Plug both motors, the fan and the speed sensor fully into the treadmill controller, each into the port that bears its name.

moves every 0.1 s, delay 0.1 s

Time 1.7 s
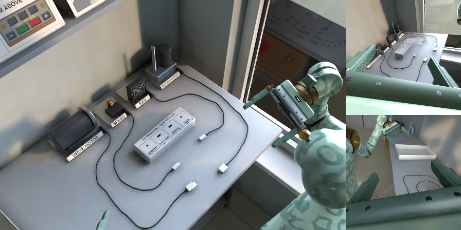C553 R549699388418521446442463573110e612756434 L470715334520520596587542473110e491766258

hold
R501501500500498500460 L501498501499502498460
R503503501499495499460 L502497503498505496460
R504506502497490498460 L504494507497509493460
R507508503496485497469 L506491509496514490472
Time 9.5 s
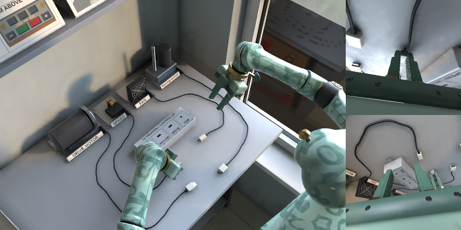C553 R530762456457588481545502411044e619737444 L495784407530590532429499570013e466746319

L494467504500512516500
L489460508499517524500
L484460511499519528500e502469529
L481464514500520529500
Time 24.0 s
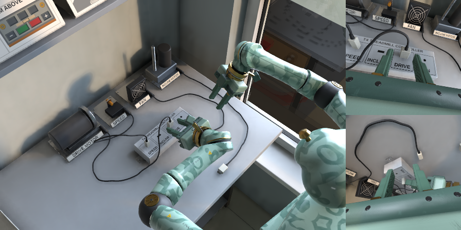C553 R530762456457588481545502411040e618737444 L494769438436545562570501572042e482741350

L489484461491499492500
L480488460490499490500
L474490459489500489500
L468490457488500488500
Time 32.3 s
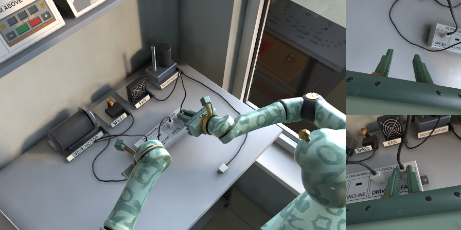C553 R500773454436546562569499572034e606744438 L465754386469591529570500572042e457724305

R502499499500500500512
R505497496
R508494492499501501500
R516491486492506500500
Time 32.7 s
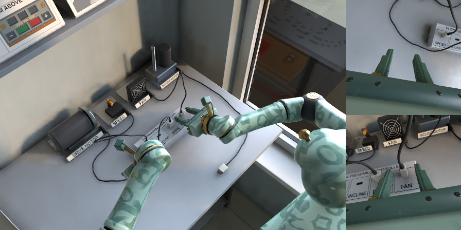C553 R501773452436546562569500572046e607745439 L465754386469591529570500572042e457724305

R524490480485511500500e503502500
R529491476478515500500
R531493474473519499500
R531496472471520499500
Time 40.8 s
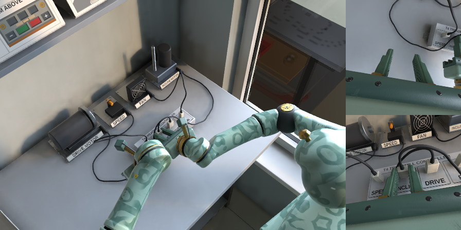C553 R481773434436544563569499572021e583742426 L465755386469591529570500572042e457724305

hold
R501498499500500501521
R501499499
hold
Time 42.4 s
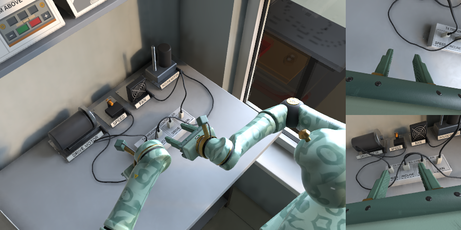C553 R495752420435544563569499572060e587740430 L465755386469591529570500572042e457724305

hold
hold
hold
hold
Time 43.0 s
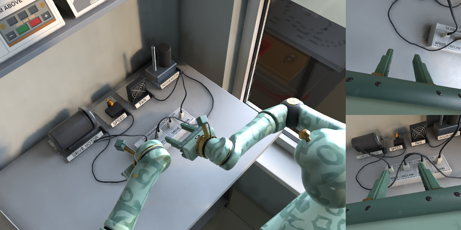C553 R495752420435543563569499572060e587740430 L465754386469591529570500572042e457724305

done
